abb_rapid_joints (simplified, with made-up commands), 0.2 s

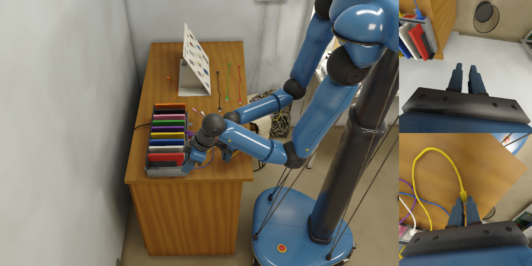R joints -36 8 79 1 -83 -13, 413 29 791, 4 5 -100, -75 66 0, 11. L joints 13 8 117 3 -101 -5, 534 308 1025, 42 5 -91, -12 99 0, 18. Torso joints 762. Base. Camera 342 1067 1915, 13 -72 -68, -99 -17 -1
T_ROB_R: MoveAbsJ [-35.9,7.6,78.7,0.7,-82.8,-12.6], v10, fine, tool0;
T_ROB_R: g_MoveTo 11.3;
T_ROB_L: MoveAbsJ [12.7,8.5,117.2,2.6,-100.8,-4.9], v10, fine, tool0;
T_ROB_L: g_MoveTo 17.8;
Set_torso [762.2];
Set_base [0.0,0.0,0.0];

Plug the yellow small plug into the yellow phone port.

T_ROB_R: MoveAbsJ [-33.7,7.3,81.2,4.1,-84.4,-10.9], v80, fine, tool0;
T_ROB_R: g_MoveTo 0.0;
T_ROB_L: MoveAbsJ [11.5,8.0,116.2,5.3,-100.8,-3.8], v150, fine, tool0;
